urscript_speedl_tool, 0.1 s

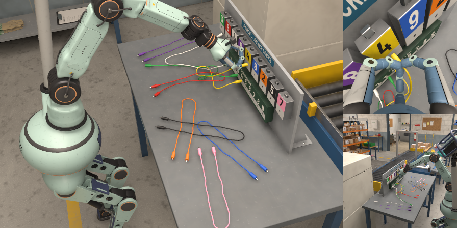R 219 1052 1344, 75 64 -16, -61 58 -53, 1, tips 0 -5 129, 8 6 133, -10 6 133. Base. Camera 2088, -4 70 72, 100 6 0

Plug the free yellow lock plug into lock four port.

speedl(in_tool([-0.004, 0.039, -0.038, -0.03, -0.04, -0.02]), a=5)
rq_move(255)
set_thumb([0.000, -0.055, 0.029])
set_index([0.074, 0.045, 0.057])
set_middle([-0.070, 0.041, 0.055])
set_base([0.000, 0.000, 0.00])
